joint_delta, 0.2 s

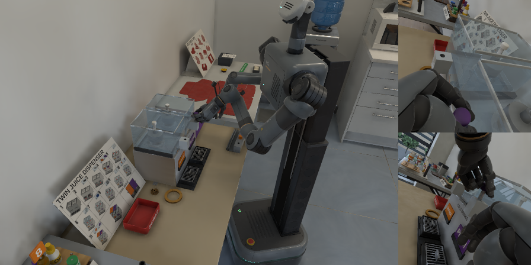R joints -49 18 18 134 89 -61 -62, 291 -280 198, 24 38 -89, 75 51 42, 31, tips 16 23 123, 26 70 125, 6 71 124, -13 40 66. L joints 31 -3 -80 91 -24 -101 173, 440 -184 279, 65 -51 -56, -45 -85 27, 0, tips 17 -34 123, 24 -55 124, 6 -43 72, -13 -41 65. Torso joints 767. Base. Camera 644 1095 1115, -14 -79 -59, -99 17 1

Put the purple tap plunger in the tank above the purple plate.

R502501500498500500501501t500500500i500499500m500500500r500500500 L500500502492506508495500t500500500i500500501m500500501r500500499 B500500500
